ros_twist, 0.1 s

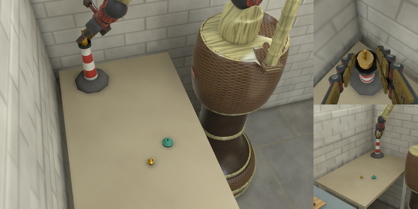R 651 -124 264, 48 -47 -74, -70 -71 0, 42. Camera 575 983 1086, -13 -64 -76, -98 20 1

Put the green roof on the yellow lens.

twist: {linear: {x: -0.040, y: 0.049, z: 0.011}, angular: {x: 0.05, y: 0.04, z: 0.00}}
gripper: {position: 0.043}
